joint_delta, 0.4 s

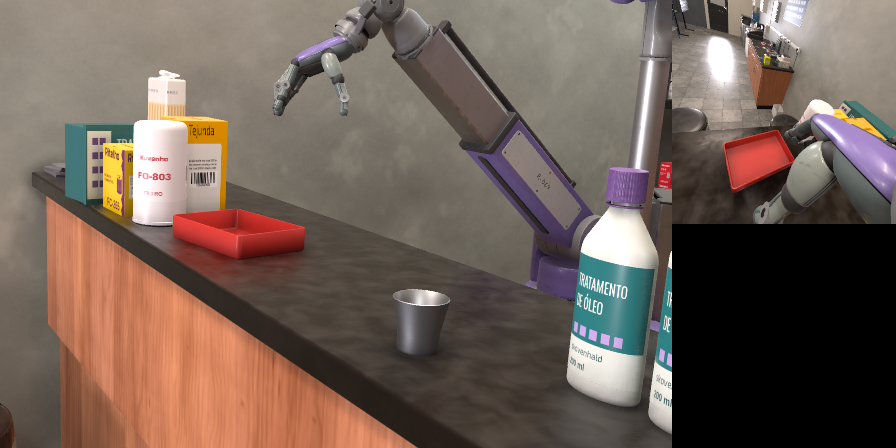R joints -42 130 223 -7 -91 40, 545 455 1449, -7 32 -94, 99 12 -3, 93, tips 15 -10 122, 21 103 119, 4 105 123, -13 105 119, -28 102 98. Torso joints 685. Camera 190 1822 1520, 21 -96 -19, -97 -22 5

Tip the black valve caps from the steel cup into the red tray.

R431468483528573585500t500500500
